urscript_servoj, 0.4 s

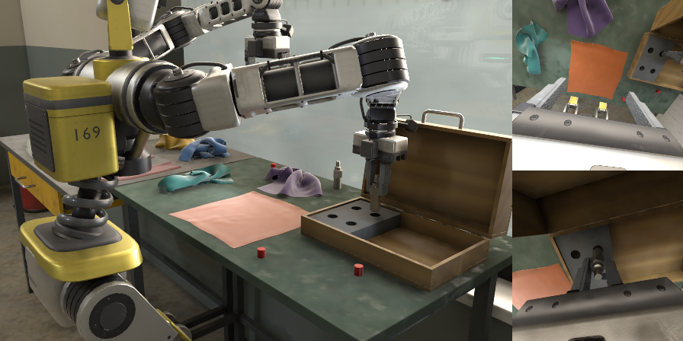R joints 106 43 -119 87 -77 73 -141, 502 -253 864, 1 0 -100, -1 -100 0, 23. L joints 112 14 -83 87 111 -103 77, 404 10 1069, 0 0 -100, 0 -100 0, 110. Torso joints 340. Base. Camera -343 -896 1207, 59 76 -28, 78 -62 -1
servoj([1.8551, 0.7540, -2.0700, 1.5195, -1.3422, 1.2808, -2.4535]) # right
rq_move(201) # right
servoj([1.9551, 0.2522, -1.4470, 1.5233, 1.9413, -1.7970, 1.3377]) # left
rq_move(0) # left
set_torso([0.340])
set_base([0.000, 0.000, 0.0000])

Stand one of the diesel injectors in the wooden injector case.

servoj([1.8377, 0.7546, -2.0728, 1.5155, -1.3524, 1.2654, -2.4555]) # right
rq_move(254) # right
servoj([1.9552, 0.2528, -1.4468, 1.5243, 1.9414, -1.7968, 1.3382]) # left
set_base([0.000, 0.000, 0.0001])
